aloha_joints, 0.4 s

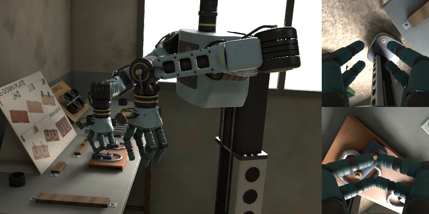R joints 48 29 -70 108 54 -98 142, 390 -67 34, 0 0 -100, 31 -95 0, 3, tips 19 -10 110, 19 10 110, -19 6 108, -19 -6 107. L joints 3 105 -9 133 98 -76 158, 341 337 170, -1 1 -100, 47 -88 -1, 33, tips 19 25 131, 19 -25 131, -19 -25 131, -19 25 131. Torso joints 754. Base. Camera 591 1291 546, -28 -93 -24, -96 28 4
[0.060, 1.838, -0.154, 2.314, 1.703, -1.333, 2.760, 0.30, 0.019, 0.025, 0.131, 0.019, -0.025, 0.131, -0.019, -0.025, 0.131, -0.019, 0.025, 0.131, 0.833, 0.506, -1.220, 1.893, 0.949, -1.708, 2.484, 0.03, 0.019, -0.010, 0.110, 0.019, 0.010, 0.110, -0.019, 0.006, 0.108, -0.019, -0.006, 0.107, 0.754, 0.000, 0.000, 0.000]

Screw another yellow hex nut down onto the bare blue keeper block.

[0.058, 1.837, -0.153, 2.312, 1.703, -1.333, 2.758, 0.30, 0.019, 0.024, 0.131, 0.019, -0.025, 0.131, -0.019, -0.026, 0.131, -0.019, 0.025, 0.131, 0.918, 0.589, -1.185, 1.970, 1.074, -1.752, 2.116, 0.21, 0.019, -0.020, 0.110, 0.019, 0.020, 0.110, -0.019, 0.019, 0.109, -0.019, -0.019, 0.109, 0.754, 0.000, 0.000, 0.000]
